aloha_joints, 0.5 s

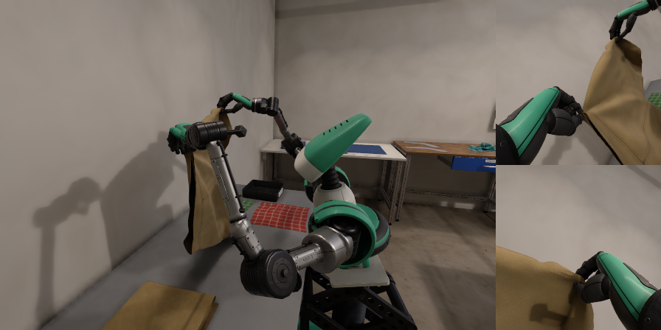R joints 141 48 -69 104 53 -71 53, 540 -143 605, 84 9 -53, 53 5 85, 0, tips 14 44 122, 19 59 126, 4 59 126, -13 52 121, -28 53 109. L joints 108 54 -33 89 100 -73 -4, 538 215 511, 46 -45 -77, -54 55 -64, 0, tips 15 -50 120, 20 -61 126, 4 -49 123, -12 -50 122, -27 -52 109. Torso joints 162. Base. Camera 208 884 681, 20 -94 -29, -98 -20 -1
[1.876, 0.943, -0.578, 1.559, 1.746, -1.280, -0.065, 0.00, 0.015, -0.050, 0.120, 0.020, -0.061, 0.126, 0.004, -0.049, 0.123, -0.012, -0.050, 0.122, -0.027, -0.052, 0.109, 2.462, 0.839, -1.204, 1.812, 0.916, -1.243, 0.932, 0.00, 0.014, 0.044, 0.122, 0.019, 0.059, 0.126, 0.004, 0.059, 0.126, -0.013, 0.052, 0.121, -0.028, 0.053, 0.109, 0.162, 0.000, 0.000, 0.000]

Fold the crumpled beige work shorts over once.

[1.877, 0.944, -0.577, 1.559, 1.746, -1.281, -0.065, 0.00, 0.019, -0.071, 0.108, 0.020, -0.040, 0.118, 0.005, -0.045, 0.121, -0.012, -0.050, 0.122, -0.027, -0.052, 0.109, 2.462, 0.839, -1.203, 1.812, 0.916, -1.244, 0.932, 0.00, 0.019, 0.069, 0.108, 0.020, 0.040, 0.117, 0.004, 0.048, 0.121, -0.013, 0.052, 0.121, -0.028, 0.053, 0.109, 0.162, 0.000, 0.000, 0.000]
